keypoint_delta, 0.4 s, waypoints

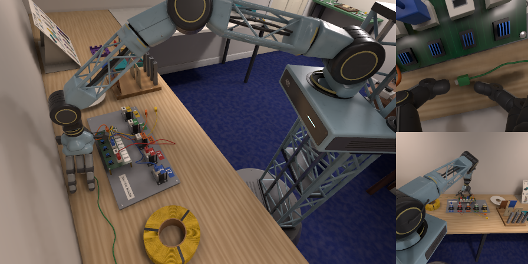R -345 744 502, 0 100 0, 21 0 -98, 41, tips 0 -33 157, 30 124 157, 0 31 160, -30 124 157. Base. Camera 762, 9 72 69, 99 -12 0

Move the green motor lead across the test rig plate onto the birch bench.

R501517499497500504499500495t500500500i500500500m500499500r500500500 B500500500
